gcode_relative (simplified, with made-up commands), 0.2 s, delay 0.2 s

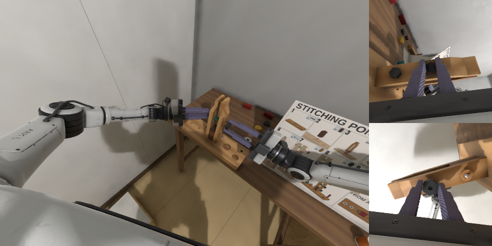R 536 -72 165, 48 88 0, -37 20 -91, 35. L 592 27 164, 27 -96 -1, -1 -1 100, 22. Base. Head 15 47. Camera 147 21 561, 66 18 -73, 26 -97 0

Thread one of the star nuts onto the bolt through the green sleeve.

T1 G91 G1 X-0.1 Y-0.7 Z-0.6 A-1.0 B-1.8 C0.0 S49.8
T2 G91 G1 X0.0 Y0.0 Z0.0 A0.0 B0.0 C0.0 S0.1
